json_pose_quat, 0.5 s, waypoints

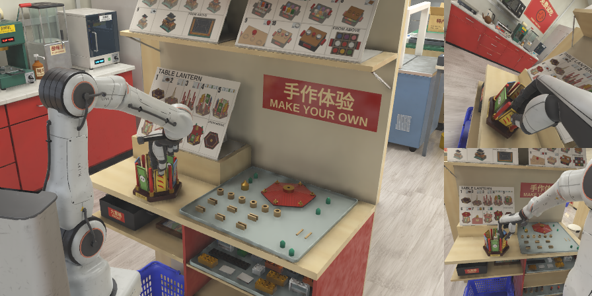R 571 -31 122, 15 8 -99, 79 58 17, 0, tips 21 55 176, 33 77 178, 9 76 178, -15 61 80, -31 59 72. Base. Camera -814 -572 831, 90 21 -39, 22 -97 0
{"arm": {"position": [0.571, -0.031, 0.122], "rotation": [0.046, 0.450, 0.889, 0.070], "gripper": 0.000, "thumb": [0.021, 0.055, 0.176], "index": [0.033, 0.077, 0.178], "middle": [0.009, 0.076, 0.178], "ring": [-0.015, 0.061, 0.080], "little": [-0.031, 0.059, 0.072]}, "base": [0.000, 0.000, 0.000]}

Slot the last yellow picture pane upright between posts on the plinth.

{"arm": {"position": [0.571, -0.032, 0.122], "gripper": 0.008, "thumb": [0.021, 0.051, 0.176], "index": [0.034, 0.081, 0.178], "middle": [0.009, 0.080, 0.178], "ring": [-0.015, 0.061, 0.079]}}
